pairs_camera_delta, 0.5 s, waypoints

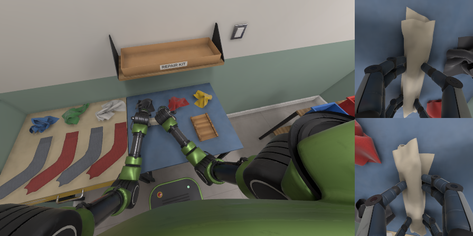R -95 9 932, -3 35 93, 17 92 -34, 28, tips 0 -22 144, 12 23 146, -12 23 146. L -213 25 921, -4 36 93, -18 -92 35, 30, tips 0 23 144, 12 -24 146, -12 -24 146. Base. Camera 1604, 0 -53 -85

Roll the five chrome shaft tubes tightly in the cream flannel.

R: position x=+0 y=+1 z=-1 rotation rx=+3.0 ry=-0.6 rz=+0.4 grip=-1 thumb thumb_x=+0 thumb_y=+1 thumb_z=+1 index index_x=+0 index_y=-1 index_z=+0 middle middle_x=+0 middle_y=-2 middle_z=+0 | L: position x=+0 y=+2 z=+1 rotation rx=+3.3 ry=-0.3 rz=+0.2 grip=-2 thumb thumb_x=+0 thumb_y=-1 thumb_z=+0 index index_x=+0 index_y=+1 index_z=+0 middle middle_x=+0 middle_y=+2 middle_z=+0 | base forward=+0 left=+0 turn_left=+0.0
